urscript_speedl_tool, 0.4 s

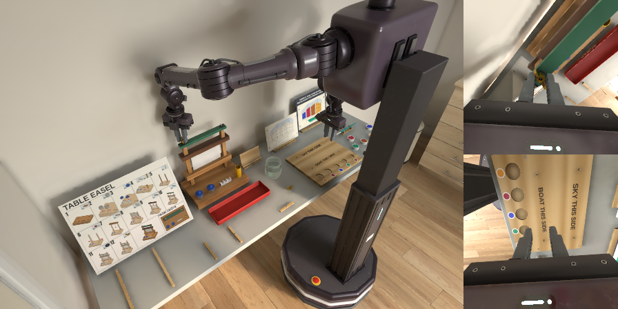R 401 865 1078, 1 100 1, -57 0 82, 28. L -253 731 942, 1 100 0, 95 -1 -32, 18. Base. Camera 1797, -4 66 75, 100 7 0

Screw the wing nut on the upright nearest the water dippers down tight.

speedl(in_tool([0.000, 0.000, 0.000, 0.00, 0.00, 0.00]), a=5) # right
rq_move(191) # right
speedl(in_tool([0.000, 0.002, -0.002, -0.01, 0.00, 1.95]), a=5) # left
rq_move(214) # left
set_base([0.000, 0.000, 0.000])
